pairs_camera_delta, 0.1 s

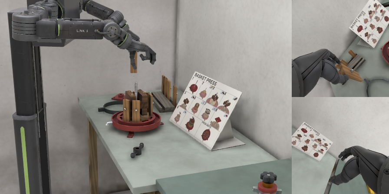R -10 -129 1697, 21 87 45, 92 -33 20, 59, tips 12 4 105, 20 75 105, 6 75 106, -9 34 55, -18 33 50. L -68 -264 2451, 0 95 31, -100 2 -7, 21, tips 13 -16 104, 13 -62 105, 6 -37 53, -8 -36 47, -18 -35 43. Base. Camera 847, 1 -95 -31

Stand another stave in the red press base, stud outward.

R: position x=+0 y=+0 z=+0 rotation rx=+0.0 ry=+0.0 rz=+0.0 grip=+1 thumb thumb_x=+0 thumb_y=+0 thumb_z=+0 index index_x=+0 index_y=+0 index_z=+0 middle middle_x=+0 middle_y=+0 middle_z=+0 ring ring_x=+0 ring_y=+0 ring_z=-1 little little_x=+0 little_y=+0 little_z=-1 | L: position x=-7 y=+6 z=-12 rotation rx=-0.4 ry=+6.2 rz=+2.1 grip=-15 thumb thumb_x=+1 thumb_y=-12 thumb_z=-2 index index_x=+1 index_y=+12 index_z=-2 middle middle_x=+0 middle_y=+0 middle_z=+0 ring ring_x=+0 ring_y=+0 ring_z=+0 little little_x=+0 little_y=+0 little_z=+0 | base forward=+0 left=+0 turn_left=+0.0
